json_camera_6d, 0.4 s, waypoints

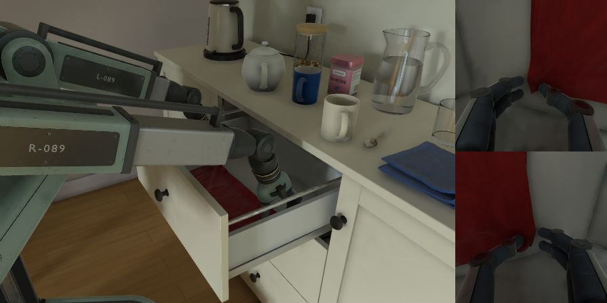R 146 169 925, 33 76 56, 80 -54 25, 22, tips 0 -20 146, 12 19 146, -12 19 146. L -41 21 1190, 30 73 61, -81 54 -25, 22, tips 0 20 145, 12 -19 147, -12 -19 147. Camera 1225, 0 -87 -50
{"right": {"position": [0.146, 0.169, 0.925], "rotation": [-0.496, -0.370, 0.785, 0.803, -0.539, 0.254], "gripper": 0.022, "thumb": [0.000, -0.020, 0.146], "index": [0.012, 0.019, 0.146], "middle": [-0.012, 0.019, 0.146]}, "left": {"position": [-0.041, 0.021, 1.190], "rotation": [0.511, 0.421, -0.749, -0.806, 0.537, -0.248], "gripper": 0.022, "thumb": [0.000, 0.020, 0.145], "index": [0.012, -0.019, 0.147], "middle": [-0.012, -0.019, 0.147]}}

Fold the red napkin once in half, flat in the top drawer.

{"right": {"position": [0.077, 0.116, 0.844], "rotation": [-0.510, -0.394, 0.764, 0.858, -0.289, 0.424], "gripper": 0.022, "thumb": [0.000, -0.020, 0.145], "index": [0.012, 0.019, 0.146], "middle": [-0.012, 0.020, 0.146]}, "left": {"position": [-0.102, -0.034, 1.109], "rotation": [0.511, 0.378, -0.772, -0.860, 0.211, -0.465], "gripper": 0.023, "thumb": [0.000, 0.021, 0.145], "index": [0.012, -0.020, 0.147], "middle": [-0.012, -0.020, 0.147]}}
